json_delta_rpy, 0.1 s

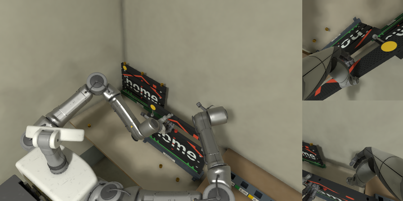R 691 -330 431, 7 44 -89, 99 -14 0, 39, tips 14 23 134, 25 79 135, 7 79 135, -11 43 71. L 664 -165 342, 99 -15 0, 0 0 100, 40, tips 14 -22 134, 25 -78 135, 6 -79 135, -11 -79 131. Base. Camera -131 -519 1270, 62 39 -68, 56 -83 4

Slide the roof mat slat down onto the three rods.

{"right": {"position": {"x": -4.6, "y": 20.0, "z": 0.0}}, "left": {"grip": 0.25}}
